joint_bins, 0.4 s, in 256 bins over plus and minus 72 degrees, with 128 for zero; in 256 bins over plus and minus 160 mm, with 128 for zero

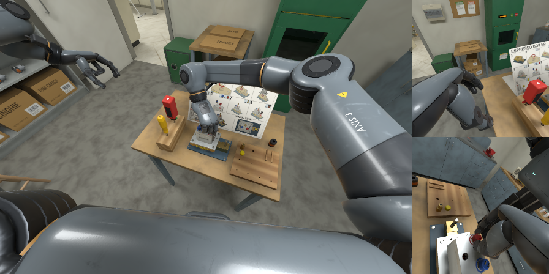R joints 94 19 -100 59 -58 104 23, 466 23 974, 0 0 -100, -86 -51 0, 3, tips 16 33 123, 25 60 124, 6 45 64, -14 43 57. L joints 104 98 -112 82 151 -54 -19, 576 434 1114, -10 -49 -87, -98 21 0, 61, tips 17 -8 124, 27 -85 125, 6 -86 124, -13 -40 67. Torso joints 691. Base. Head 5 56. Camera 121 6 1434, 56 5 -83, 9 -100 0

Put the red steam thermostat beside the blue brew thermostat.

121 138 133 133 141 114 165 0 128 128 128 128 128 128 128 128 128 128 128 128 128 128 128 128 128 128 128 162 128 128 128 128 128 128 128 128 128 128 128 128 128 128 128 128 128 128
